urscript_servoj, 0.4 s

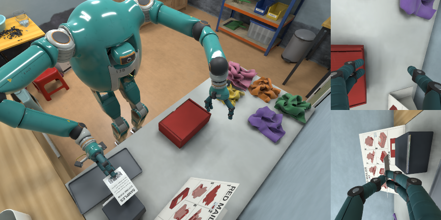R joints 77 88 -113 121 -42 -64 -41, 524 -390 923, 99 -3 -16, -16 0 -99, 0, tips 0 -7 145, 12 5 146, -12 7 146. L joints 89 39 -59 69 -113 83 45, 651 124 942, 31 -2 -95, 95 -3 31, 92, tips 0 55 145, 12 -54 147, -12 -53 147. Torso joints 464. Base. Camera 823 -436 1633, -41 45 -79, 72 69 2
servoj([1.3466, 1.5420, -1.9679, 2.1127, -0.7292, -1.1249, -0.7107]) # right
rq_move(255) # right
set_thumb([0.000, -0.007, 0.145]) # right
set_index([0.012, 0.005, 0.146]) # right
set_middle([-0.012, 0.007, 0.146]) # right
servoj([1.5463, 0.6725, -1.0359, 1.2021, -1.9641, 1.4522, 0.7831]) # left
rq_move(69) # left
set_thumb([0.000, 0.055, 0.145]) # left
set_index([0.012, -0.054, 0.147]) # left
set_middle([-0.012, -0.053, 0.147]) # left
set_torso([0.464])
set_base([0.000, 0.000, 0.0000])

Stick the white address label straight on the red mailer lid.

servoj([1.4314, 1.3585, -1.9258, 2.3165, -0.4476, -1.3672, -0.9676]) # right
set_thumb([0.000, 0.000, 0.141]) # right
set_index([0.012, -0.002, 0.143]) # right
set_middle([-0.012, 0.002, 0.144]) # right
servoj([1.5501, 0.6700, -1.0361, 1.2277, -1.9653, 1.4655, 0.8099]) # left
set_thumb([0.000, 0.055, 0.146]) # left
set_middle([-0.012, -0.054, 0.147]) # left
set_base([0.000, 0.000, -0.0001])
